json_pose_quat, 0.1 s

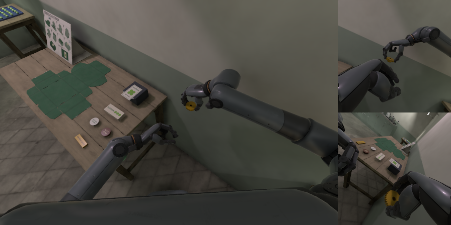R 512 -126 1019, 0 0 -100, 66 75 0, 41, tips 17 17 123, 26 74 125, 6 74 124, -14 43 56. L 357 -33 998, -24 -88 -41, -93 32 -15, 11, tips 17 -33 123, 25 -60 124, 6 -60 125, -13 -40 67. Base. Head -3 56. Camera 121 -4 1545, 56 -3 -83, -5 -100 0
{"right": {"position": [0.512, -0.126, 1.019], "rotation": [0.002, -0.355, -0.935, 0.001], "gripper": 0.041, "thumb": [0.017, 0.017, 0.123], "index": [0.026, 0.074, 0.125], "middle": [0.006, 0.074, 0.124], "ring": [-0.014, 0.043, 0.056]}, "left": {"position": [0.357, -0.033, 0.998], "rotation": [0.401, 0.454, -0.708, 0.363], "gripper": 0.011, "thumb": [0.017, -0.033, 0.123], "index": [0.025, -0.060, 0.124], "middle": [0.006, -0.060, 0.125], "ring": [-0.013, -0.040, 0.067]}, "base": [0.000, 0.000, 0.000], "head": [-0.051, 0.978]}

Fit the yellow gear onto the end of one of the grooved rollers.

{"right": {"position": [0.512, -0.126, 1.027], "gripper": 0.026, "thumb": [0.018, 0.032, 0.121], "index": [0.025, 0.066, 0.123], "middle": [0.006, 0.066, 0.122], "ring": [-0.013, 0.043, 0.056]}, "left": {"position": [0.358, -0.033, 1.006], "gripper": 0.010, "index": [0.024, -0.060, 0.124], "middle": [0.006, -0.061, 0.124]}, "head": [-0.053, 0.976]}
